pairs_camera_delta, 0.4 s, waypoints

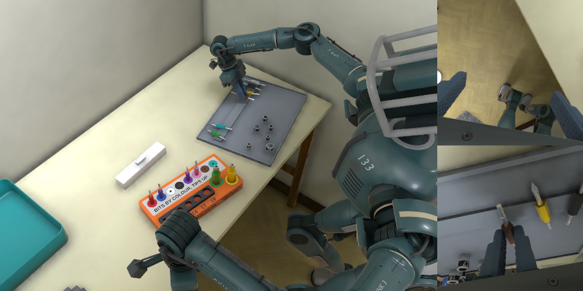R 91 -195 1502, 42 73 54, 43 -68 59, 13. L -68 284 824, 0 66 76, -13 -75 65, 110. Base. Camera 1060, 1 -66 -76

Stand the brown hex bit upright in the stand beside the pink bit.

R: position x=-37 y=+51 z=-79 rotation rx=+6.9 ry=-26.7 rz=+3.3 grip=-12 | L: position x=+0 y=+0 z=+0 | base forward=+0 left=+0 turn_left=+0.0
